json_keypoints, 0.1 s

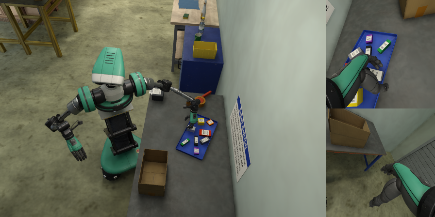R 379 -350 1079, 0 0 -100, 97 26 0, 96, tips 15 -10 123, 21 104 124, 4 104 126, -12 105 122, -28 103 103. L 341 524 874, -34 -24 -91, -94 14 31, 55, tips 15 -12 124, 23 -82 125, 6 -82 125, -10 -40 66, -21 -39 59. Base. Camera 1302 -220 2457, -58 30 -76, 43 90 3
{"right": {"points": [379.7, -349.8, 1199.0, 323.4, -364.9, 1079.1, 435.4, -334.6, 1078.8], "thumb": [15.0, -10.3, 123.3], "index": [21.2, 103.8, 124.4], "middle": [3.9, 104.5, 125.6], "ring": [-12.3, 104.9, 122.1], "little": [-28.1, 103.3, 102.9]}, "left": {"points": [381.8, 552.4, 983.3, 306.1, 529.3, 885.7, 376.4, 518.7, 862.3], "thumb": [14.9, -11.8, 124.2], "index": [23.4, -81.6, 125.3], "middle": [5.9, -81.6, 125.0], "ring": [-9.7, -40.1, 65.6], "little": [-21.1, -39.0, 59.5]}, "base": [0.0, 0.0, 0.000]}

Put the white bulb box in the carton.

{"right": {"points": [379.7, -349.9, 1198.9, 323.5, -365.1, 1079.0, 435.3, -334.7, 1078.8], "thumb": [14.9, -10.4, 123.3], "index": [21.3, 104.4, 124.5], "ring": [-12.3, 105.0, 122.0], "little": [-28.1, 103.4, 102.9]}, "left": {"points": [389.4, 551.7, 983.1, 313.3, 543.9, 883.3, 381.5, 521.4, 861.3], "thumb": [15.0, -11.4, 124.1], "index": [23.4, -81.9, 125.2], "middle": [5.9, -81.2, 125.0], "ring": [-9.9, -40.9, 66.0], "little": [-21.0, -39.1, 59.2]}, "base": [0.1, 0.0, 0.000]}
